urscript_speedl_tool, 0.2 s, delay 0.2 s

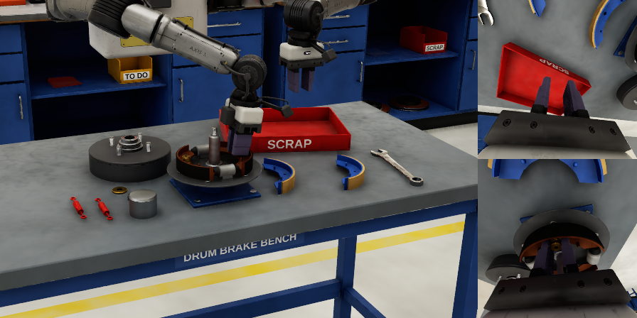R 7 589 1591, -13 99 -6, 40 0 -92, 17. L 156 493 1777, 0 100 0, -91 0 -41, 25. Base. Camera 682, 1 36 93, 100 -1 0

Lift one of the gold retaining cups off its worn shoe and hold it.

speedl(in_tool([-0.005, 0.005, -0.050, 0.00, 0.00, 0.00]), a=5) # right
rq_move(255) # right
speedl(in_tool([0.000, 0.000, 0.000, 0.00, 0.00, 0.00]), a=5) # left
rq_move(187) # left
set_base([0.000, 0.000, 0.00])
